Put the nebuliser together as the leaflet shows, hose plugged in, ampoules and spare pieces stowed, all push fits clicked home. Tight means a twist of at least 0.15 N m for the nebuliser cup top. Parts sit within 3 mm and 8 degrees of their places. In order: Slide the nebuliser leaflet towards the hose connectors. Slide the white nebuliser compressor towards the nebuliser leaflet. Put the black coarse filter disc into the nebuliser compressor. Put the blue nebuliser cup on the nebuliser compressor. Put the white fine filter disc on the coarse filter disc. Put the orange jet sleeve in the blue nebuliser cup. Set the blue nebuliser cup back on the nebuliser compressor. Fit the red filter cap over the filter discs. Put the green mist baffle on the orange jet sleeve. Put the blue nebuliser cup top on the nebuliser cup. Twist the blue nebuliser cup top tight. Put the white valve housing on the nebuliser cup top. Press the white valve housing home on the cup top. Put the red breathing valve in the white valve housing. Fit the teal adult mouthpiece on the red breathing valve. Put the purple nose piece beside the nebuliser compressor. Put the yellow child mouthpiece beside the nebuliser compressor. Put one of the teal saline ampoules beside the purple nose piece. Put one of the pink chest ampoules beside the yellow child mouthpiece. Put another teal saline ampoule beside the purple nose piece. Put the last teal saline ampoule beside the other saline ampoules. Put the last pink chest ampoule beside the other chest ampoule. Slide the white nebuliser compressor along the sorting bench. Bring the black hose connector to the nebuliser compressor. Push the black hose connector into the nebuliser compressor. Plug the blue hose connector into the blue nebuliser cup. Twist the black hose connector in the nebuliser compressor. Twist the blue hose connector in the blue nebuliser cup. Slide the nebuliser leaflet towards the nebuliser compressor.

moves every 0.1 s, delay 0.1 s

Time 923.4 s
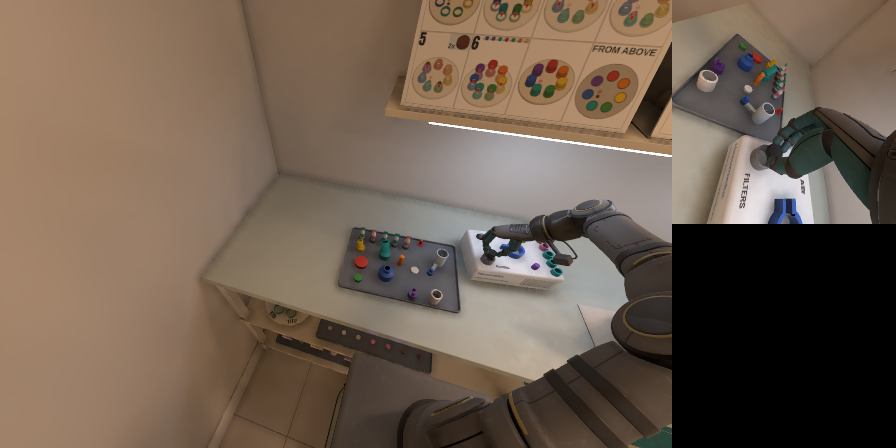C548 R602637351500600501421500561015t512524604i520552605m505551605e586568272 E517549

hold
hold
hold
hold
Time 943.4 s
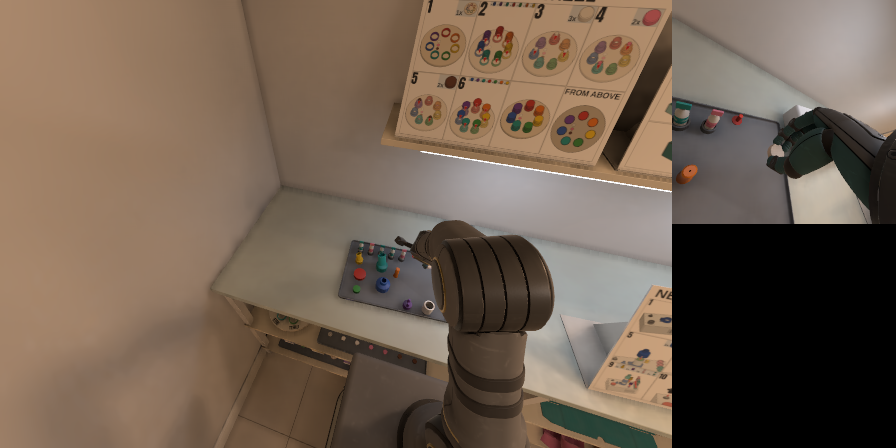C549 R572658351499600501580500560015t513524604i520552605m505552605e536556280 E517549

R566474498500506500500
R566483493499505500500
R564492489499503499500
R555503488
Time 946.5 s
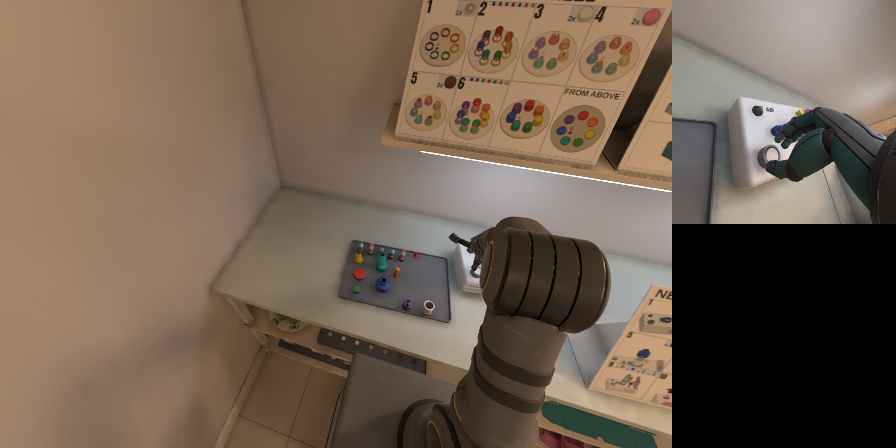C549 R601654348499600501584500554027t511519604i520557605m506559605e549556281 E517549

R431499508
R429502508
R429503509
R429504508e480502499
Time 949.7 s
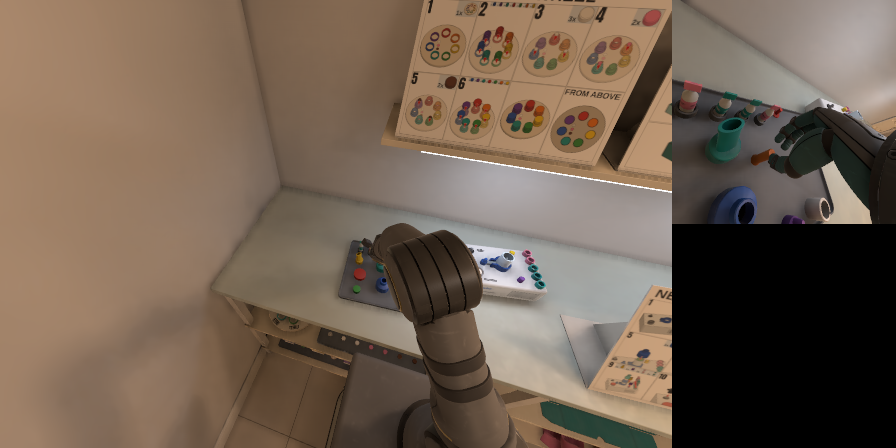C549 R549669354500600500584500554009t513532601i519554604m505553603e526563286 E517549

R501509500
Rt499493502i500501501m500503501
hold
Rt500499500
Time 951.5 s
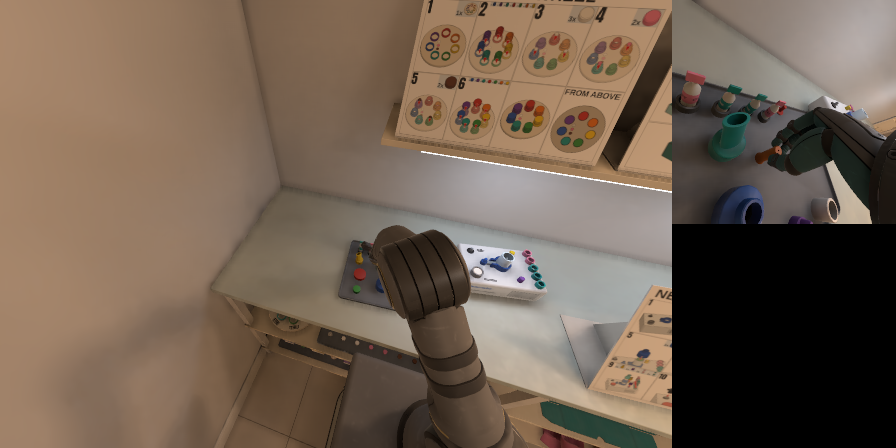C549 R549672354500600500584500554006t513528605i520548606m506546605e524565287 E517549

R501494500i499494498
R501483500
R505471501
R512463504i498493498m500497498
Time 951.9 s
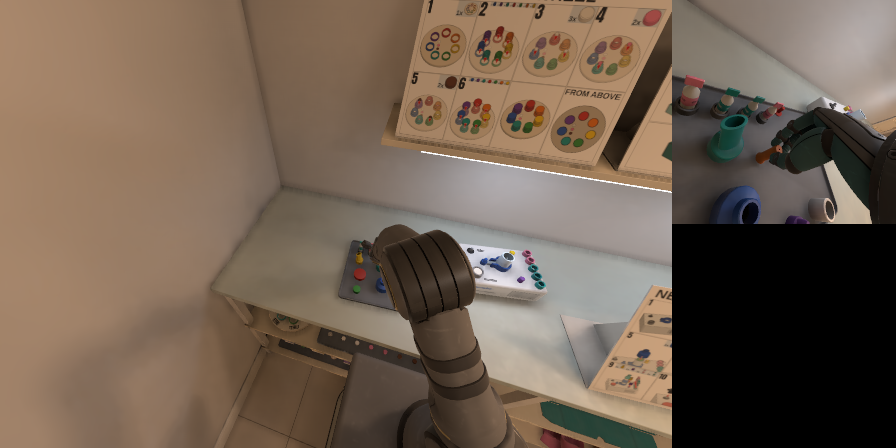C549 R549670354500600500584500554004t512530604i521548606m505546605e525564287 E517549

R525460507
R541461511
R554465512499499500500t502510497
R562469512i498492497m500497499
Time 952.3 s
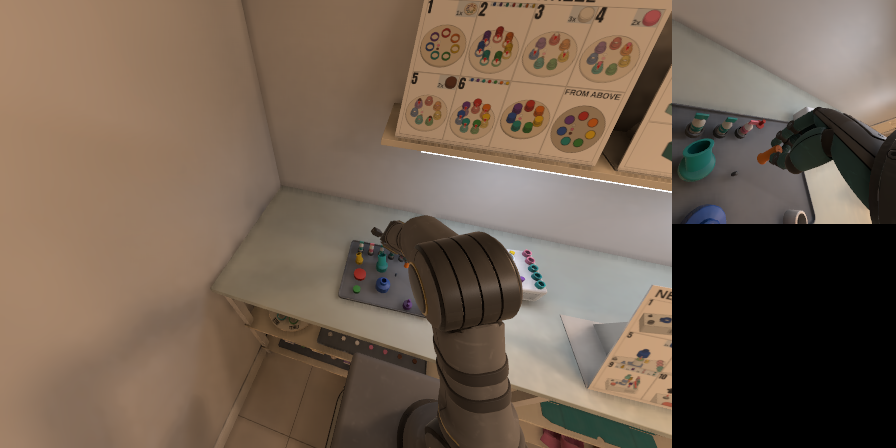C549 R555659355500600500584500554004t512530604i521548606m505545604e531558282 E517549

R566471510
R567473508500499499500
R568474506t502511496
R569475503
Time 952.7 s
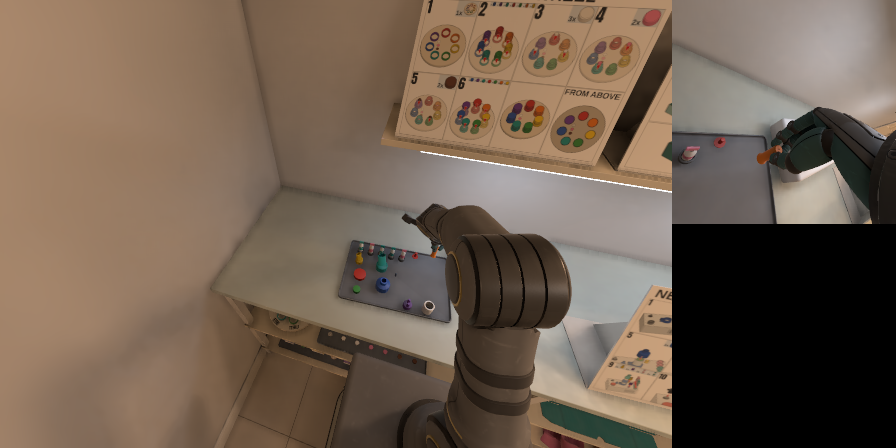C549 R577649359500600499583500555004t512530604i521547606m505545605e540556281 E517549

R569475501501499500500i498492497m500496498
R569475499
R569476496t503512496
R569477493501500500500
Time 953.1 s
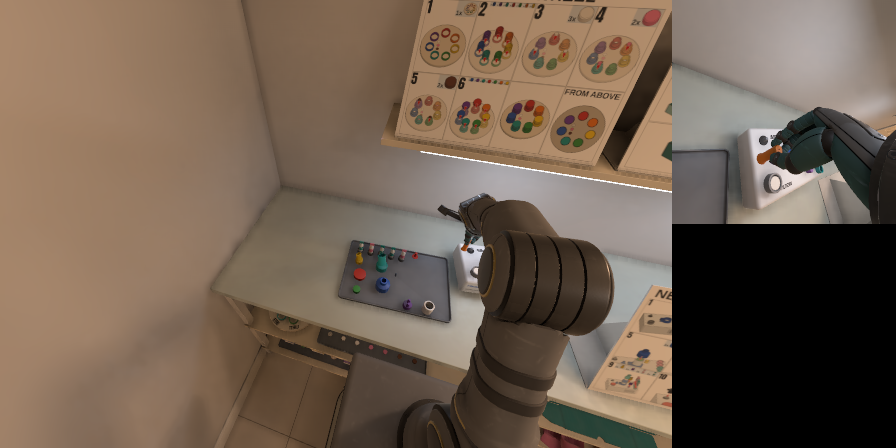C549 R595642360500600499583500556004t512530604i521547606m505545605e549556281 E517549

R568480490501501500500
R566484487
R556494486501502500500
R542507488
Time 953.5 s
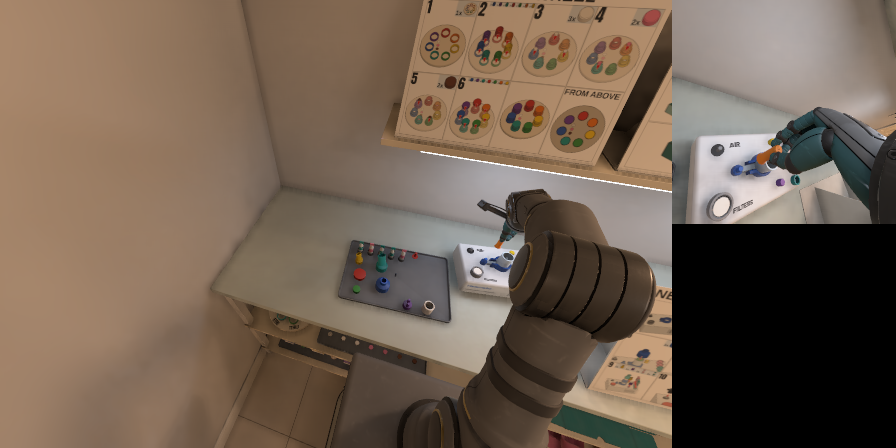C549 R617635357500600500583500555004t512530604i521547606m505545604e558556280 E517549

R527517491
R515522495
R506519497
R502513499i498491496
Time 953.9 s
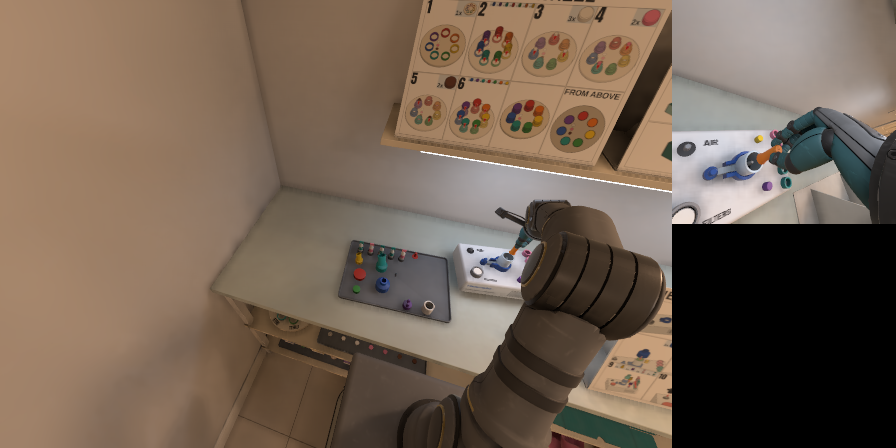C549 R628640354500600500584500554004t512530604i521547606m505545604e563559281 E517549

hold
hold
hold
hold
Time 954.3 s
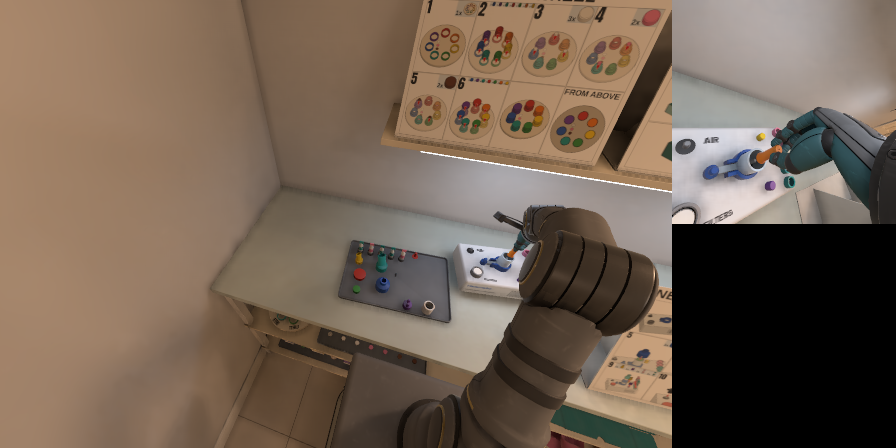C549 R628642354500600500584500554004t512530604i521547605m505545604e563560283 E517549

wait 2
R499503500501500500500
R499507499502500501500
R499510499
R500511499
R500510500
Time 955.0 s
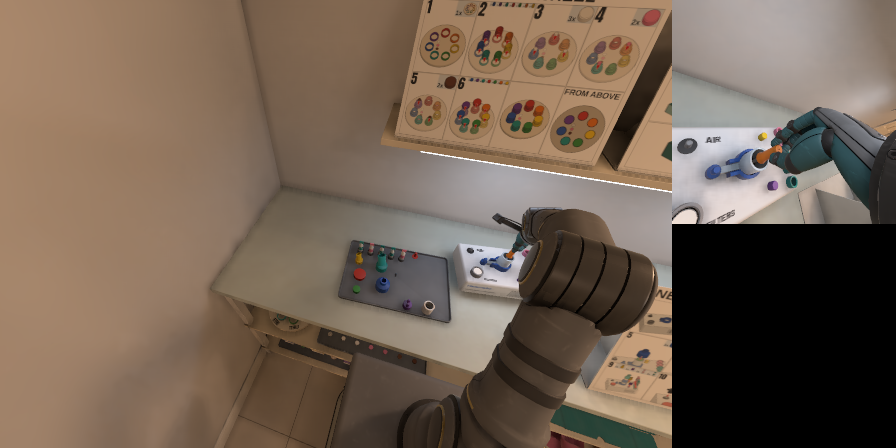C549 R628644353500600502584499554004t512530604i521547605m505545604e564560283 E517549

R500510500
R500510500
R500511500
R501512500
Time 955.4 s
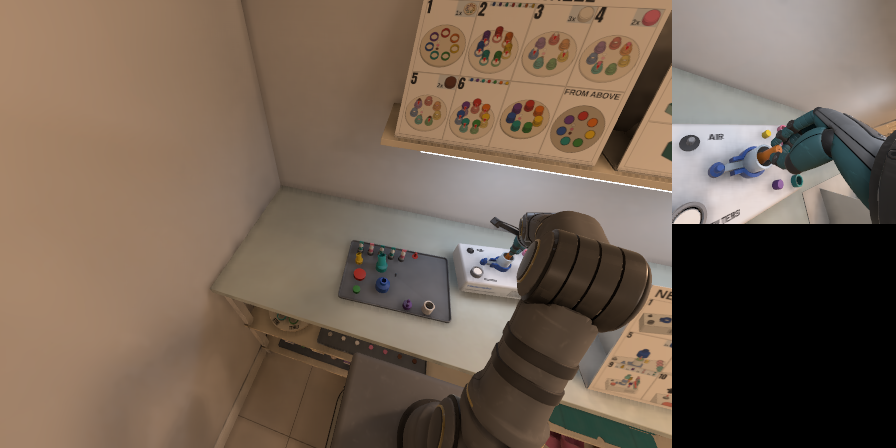C549 R627647353499600502584499554004t512530604i521547605m505545604e564561284 E517549

R501512500
R501509500
R500505500
hold
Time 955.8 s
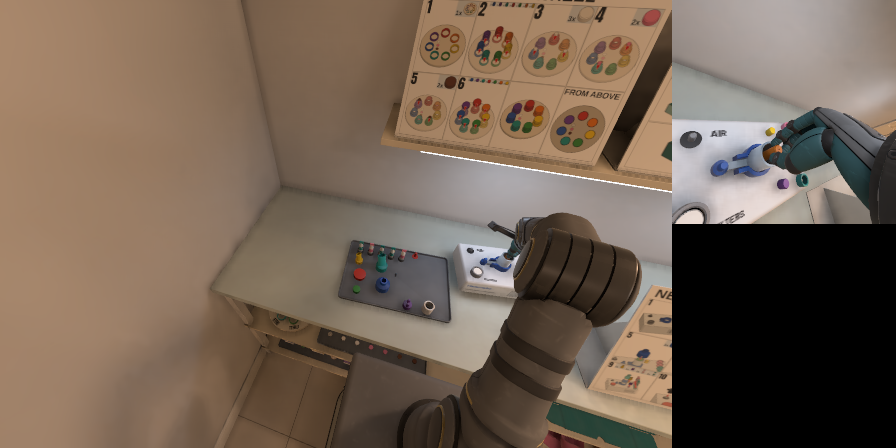C549 R628651353499600502584500554004t512530604i521547605m505545604e564562286 E517549

hold
hold
Rt503509497i498493497m500498499
R500499500t501503499i499498499m500499499
R501498500t500499500i500501500m500501500
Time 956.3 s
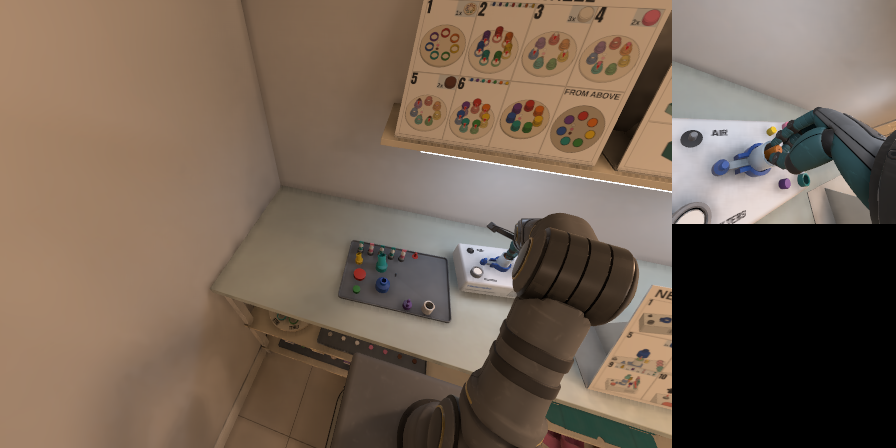C549 R627651353499600502584499554004t512530604i521547605m505545604e564562286 E517549

R500497500t500499500i500501500
R498491500t500498500i500502500m500502500
R492485500t500498500i500502500m500503500
R476483500t500495500i500507500m500508500
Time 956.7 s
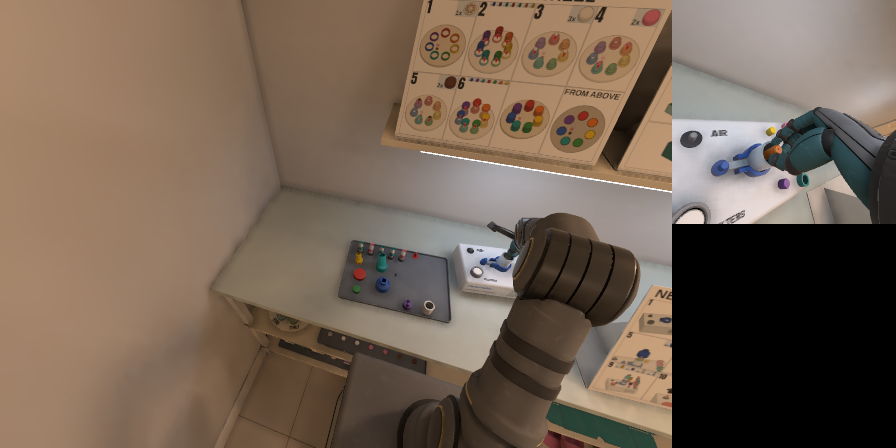C549 R627650353499600502584499554008t512528604i521549605m505547604e564562286 E517549

R458487500t500490500i500511500m500513501
R441493501t501485500i499515500m500517501
R429500502t501483500i499517500m500520499
R425504501t500488500m500517499
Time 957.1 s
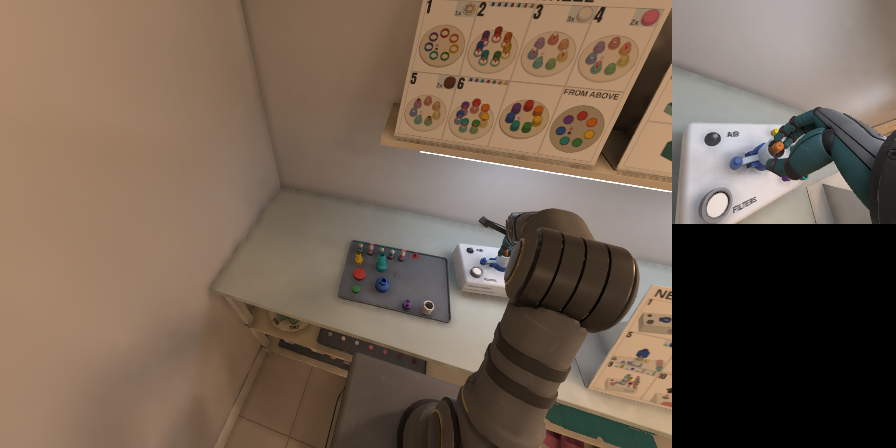C549 R620646353500600503584499554025t512521604i521558606m505559605e557558283 E517549

R425505500499500500500m500508500
R424506500t500498500m500499500e465494488
R424507500e469496489
R424508500e472498490
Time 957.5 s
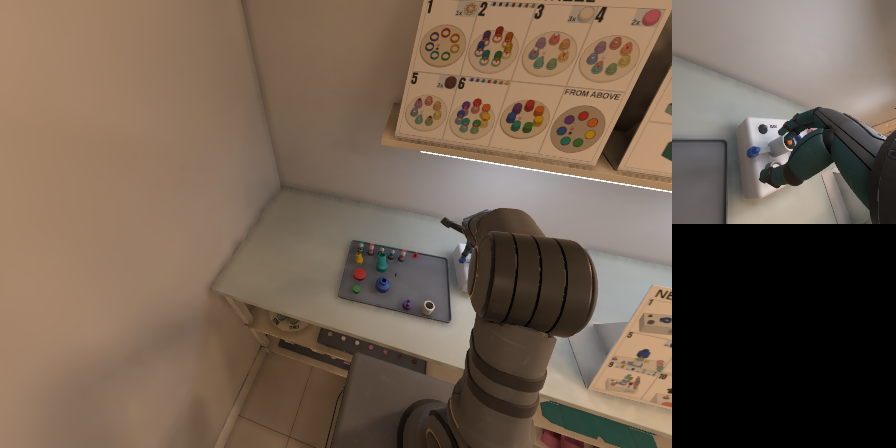C549 R594647354500600502584499554053t512507604i520572605m505574605e544555280 E517549

R425508500
R425509500
R425510500499500500500
R425511500
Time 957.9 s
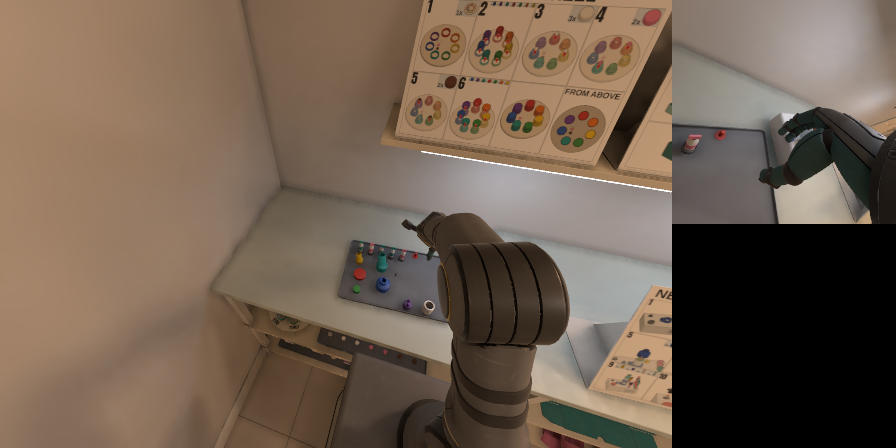C549 R573649354500600502584499554052t513507605i520572605m505572605e535554277 E517549

R425512500
R425515500
R426517500
R429522501
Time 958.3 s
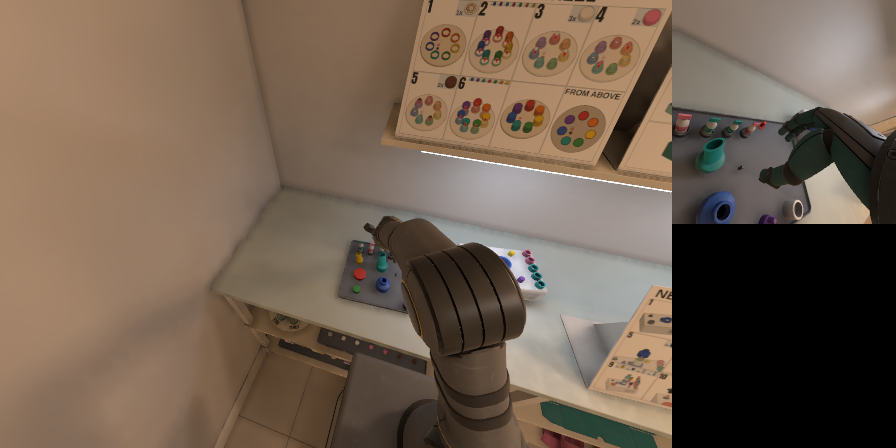C549 R549653354500600501584499554052t513507605i520572605m505572605e527557277 E517549

R435527501499500500500
R448533500
R462537500
R479536499
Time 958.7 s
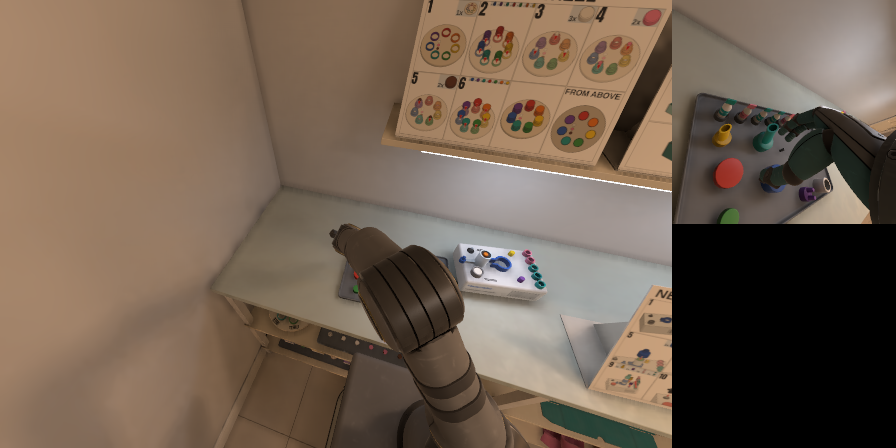C549 R525661354501600500584499554052t513507605i520572605m505572605e517563280 E517549

R490530500
R497520500
hold
hold
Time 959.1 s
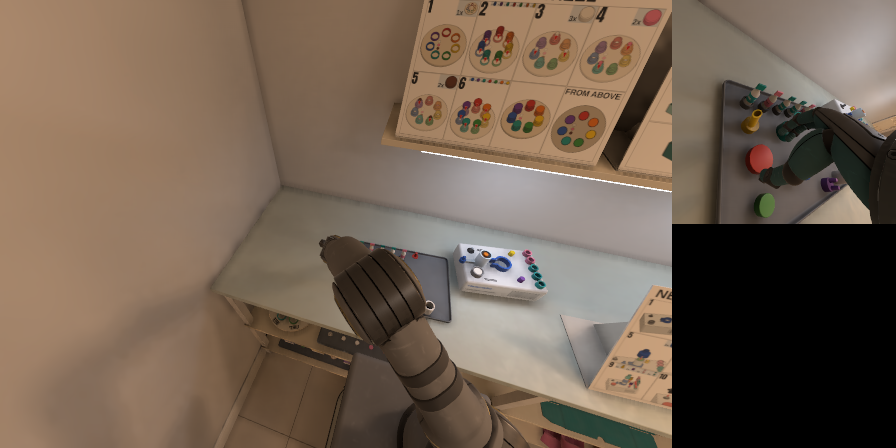C549 R520670354501600500584499554052t513507605i520572605m505572605e511569283 E517549

hold
hold
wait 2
R504488500t500502500
R508476500t501511500i499495500m500495500
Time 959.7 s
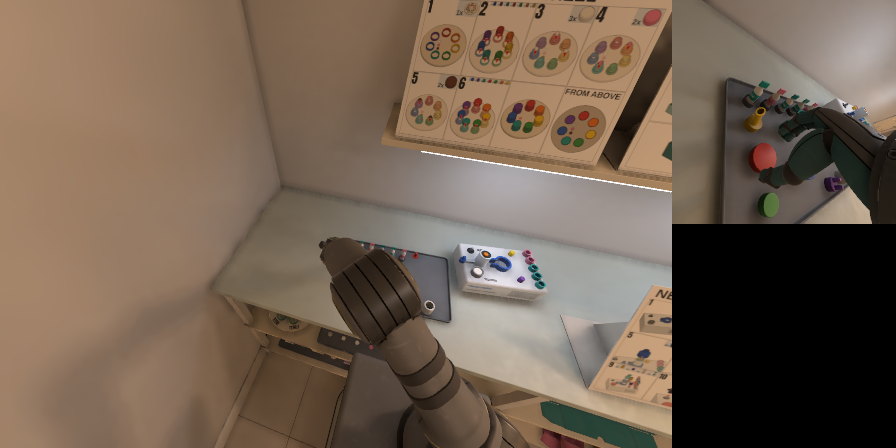C549 R519672354500600500584500554052t513507605i520572605m505572605e511570284 E517549

R519462500t500502500i500498500m500498500
R532455500t500509499i500495500m500495500
R546454501t499496500i501500500m501500500
R558458501
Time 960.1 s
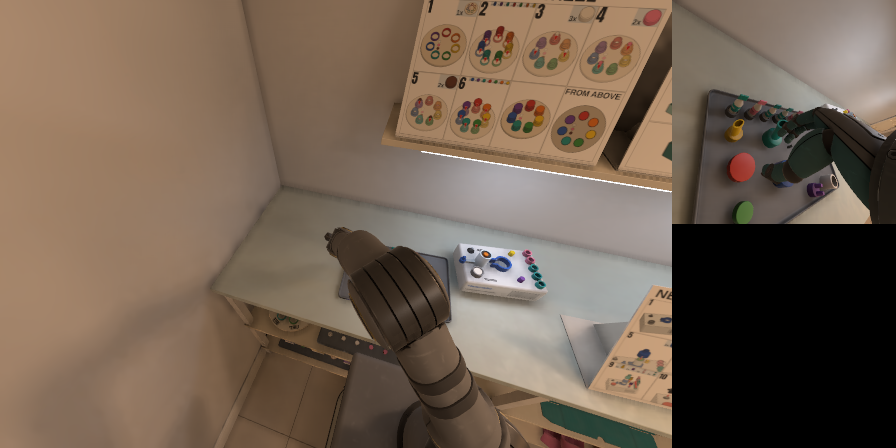C549 R525661354500600500584500554041t513514604i520568606m505568605e516564280 E517549

R565464501t500495500i500501500m500501500
R570470501
R573474501
R574478501
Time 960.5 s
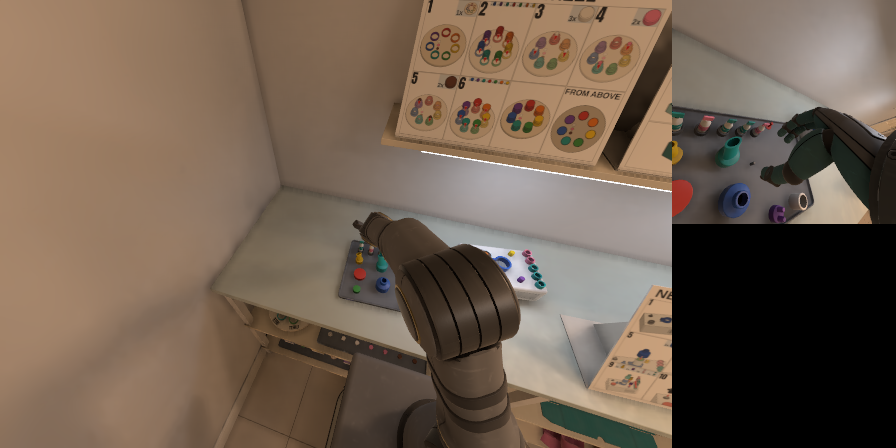C549 R545650355500600500584500554046t513510604i520569605m505569605e526556276 E517549

R575480501
R575483501
R576485501
R576487501
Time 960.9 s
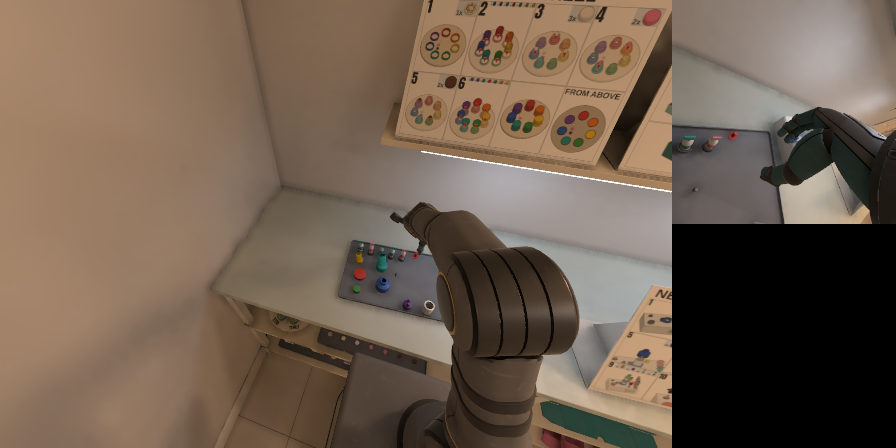C549 R565644355500600500584500554046t513510604i520569605m505569605e535553274 E517549

R576488501
R576491501
R575495501
R572500501
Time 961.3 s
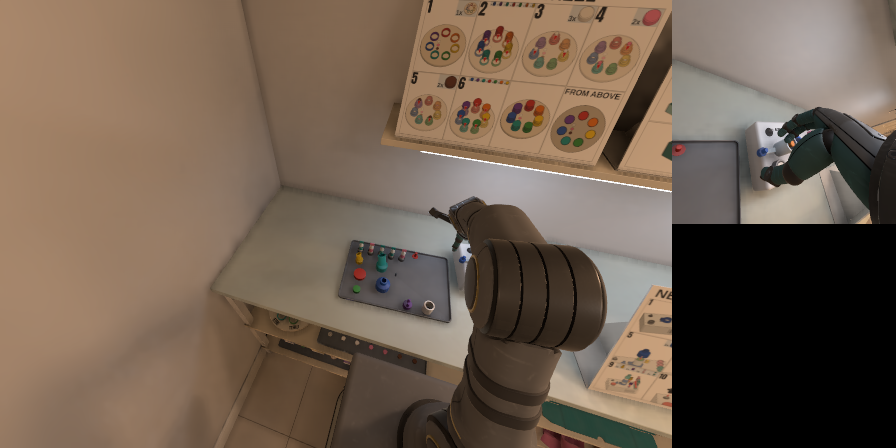C549 R591640356500600500584500554047t513510604i520569605m505569605e543553277 E517549

R560509500
R546517501
R528523500
R515524500
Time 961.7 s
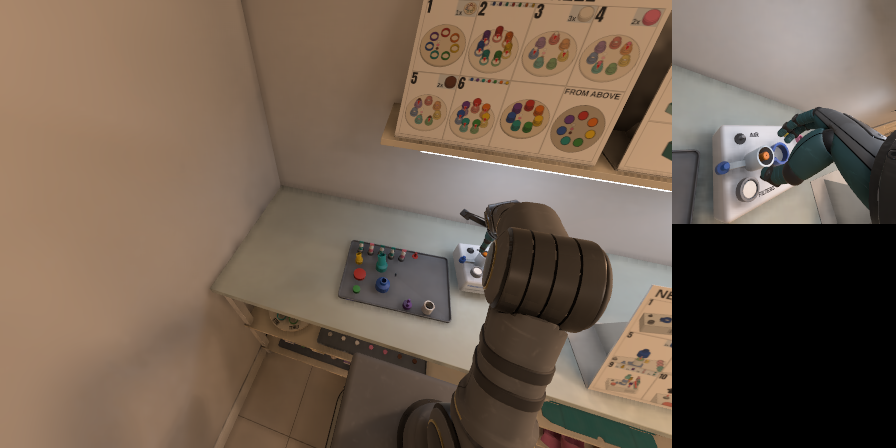C549 R609643356500600500584500554047t513510604i520569605m505569605e551557282 E517549

R505517500
R502510500
hold
hold
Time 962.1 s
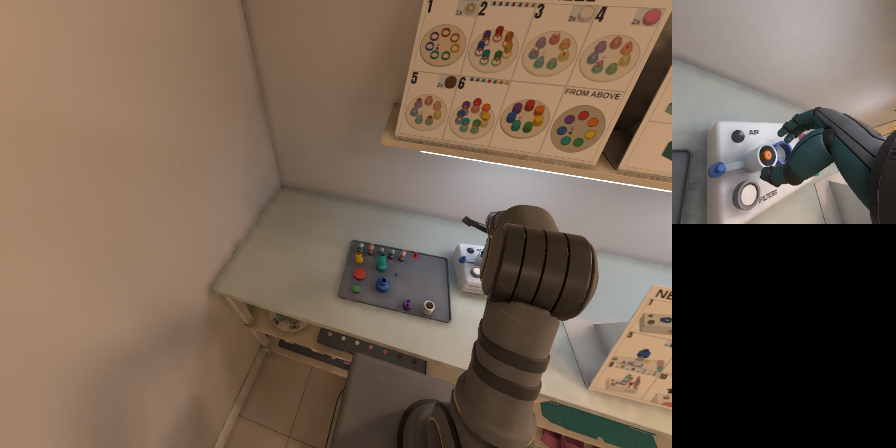C549 R612649356500600500584500554047t513510604i520569605m505569605e552559286 E517549

R500500500
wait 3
R500503500
R499507500
R499511500
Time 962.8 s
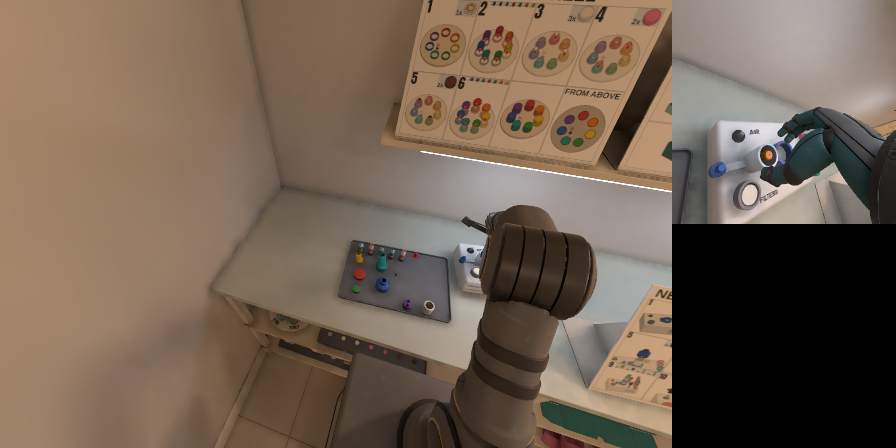C549 R612649356500600500584500554047t513510604i520569605m505569605e552559286 E517549

R500514500
R501514499
R501513500
R501511500
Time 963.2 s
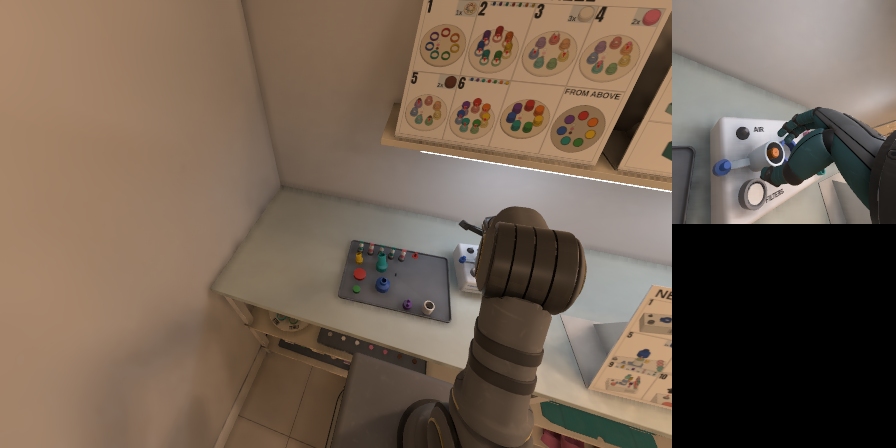C549 R611652356500600500584500554047t513510604i520569605m505569605e552561288 E517549

R500509500
hold
hold
hold
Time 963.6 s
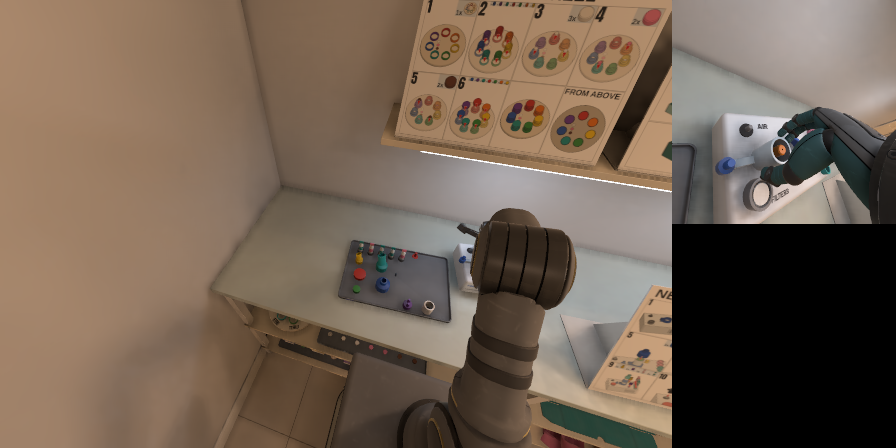C549 R612656356500600500584500554047t513510604i520569605m505569605e552562290 E517549

hold
Rt500504500i500497500m500498500
Rt500506500i500495500m500495500
Ri500495500
Rt500505500i500495500m500495500
Rt500504500i500494500m500495500
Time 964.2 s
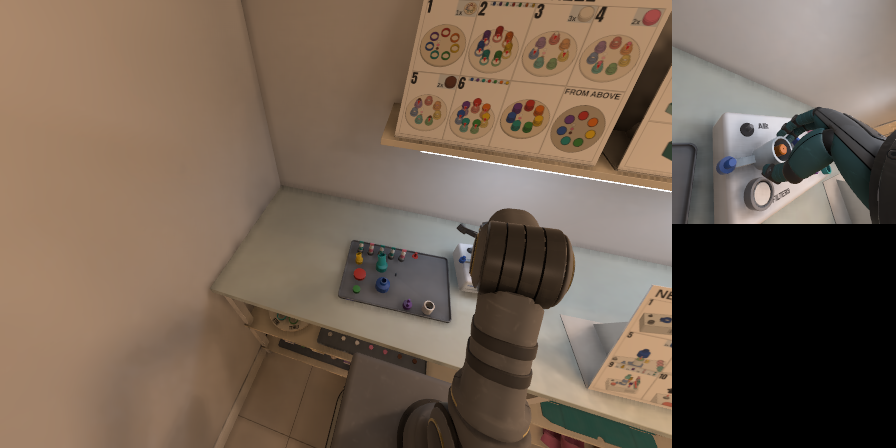C549 R611656356500600500584500554040t513513604i520565606m505566605e552562290 E517549

Rt500504500i500494500m500495500
Rt500504500i500494500m500495500
Rt500499500i500499500m500495500
Rt500500499i500498500m501500500
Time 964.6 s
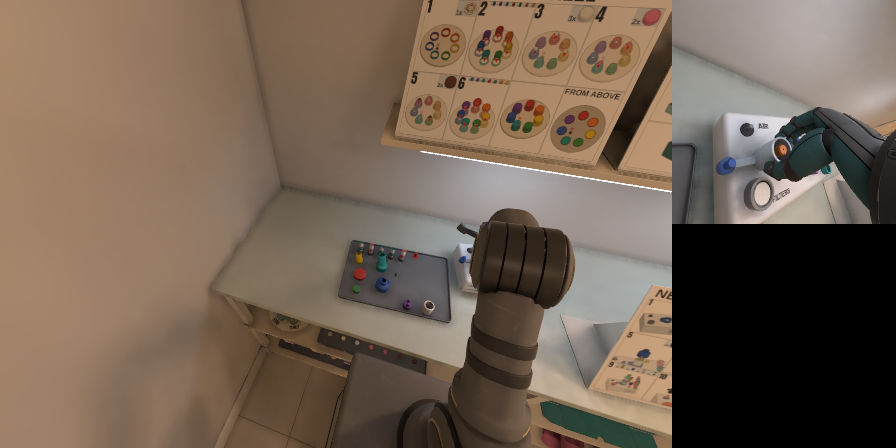C549 R611656356500600500584500554029t513517605i520559606m505559605e552562290 E517549

Rt501509499i499495499m500498499
Rt501518496i499491498m500495498
Rm499494498
R501499500t501516496i499490497m500492497
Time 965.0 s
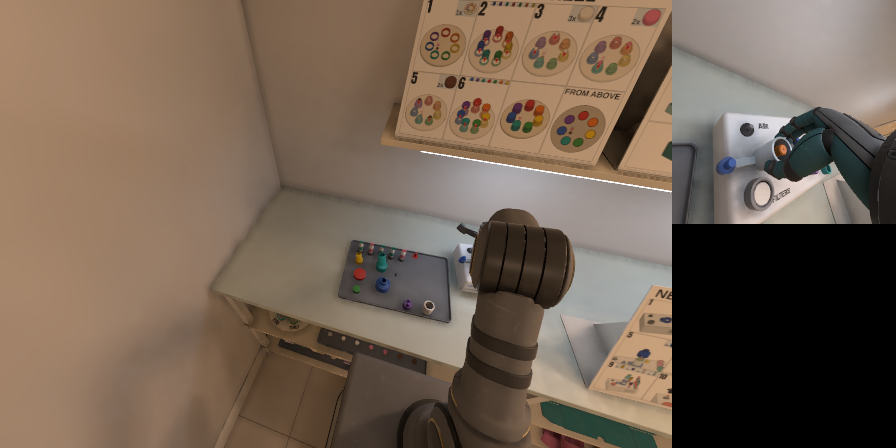C549 R611656356500600500584500554027t513518604i520558606m505559605e552562290 E517549

R501490500
R503480499t502516496i498490497
R509467498500499500500t502517496
R518460496499498500500t502518496m499492498
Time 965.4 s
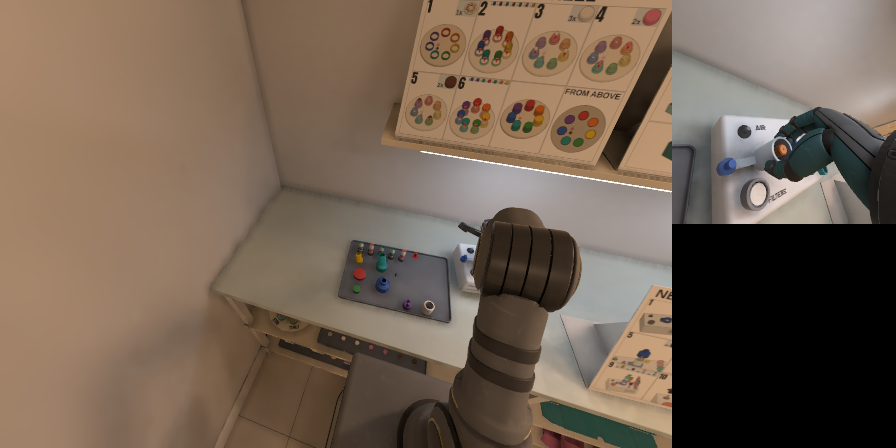C549 R612653356500600500584500554026t513519604i521557605m506558605e552561289 E517549

R531464495499497500500i498490498
R541475495t502519495
R541494497500500500500i499489497
R535509498501502501500
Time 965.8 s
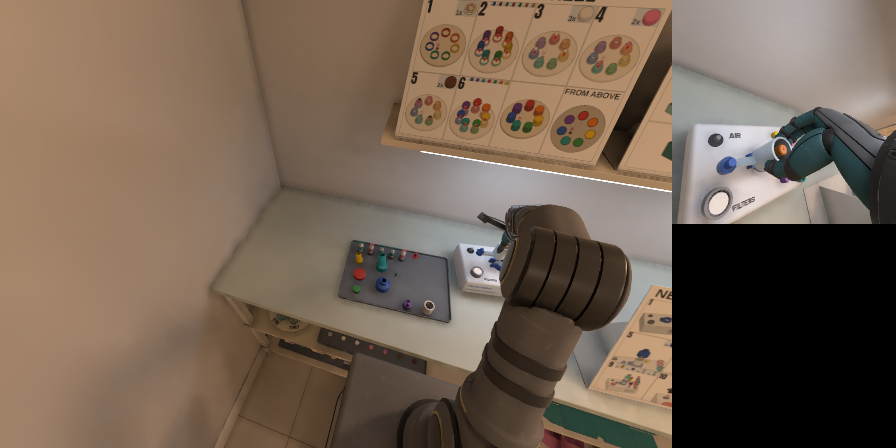C549 R621643354500600499583500556026t513519604i520558606m505558605e557558283 E517549

R522519500
R512520500i498489497m500492497
R504515500
R501508500
